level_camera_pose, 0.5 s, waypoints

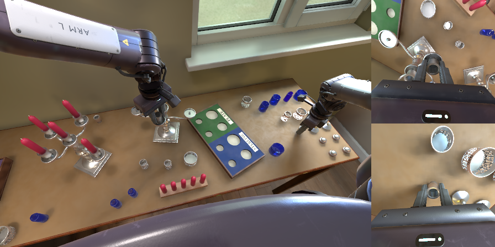R 539 692 425, 0 100 0, 73 0 68, 25. L -97 491 355, 0 100 0, -70 0 -72, 26. Base. Camera 1498, 0 83 55, 100 0 0
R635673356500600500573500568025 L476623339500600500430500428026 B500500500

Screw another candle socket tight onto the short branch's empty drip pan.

R635673356500600500573500568000 L476623338500600500409500458000
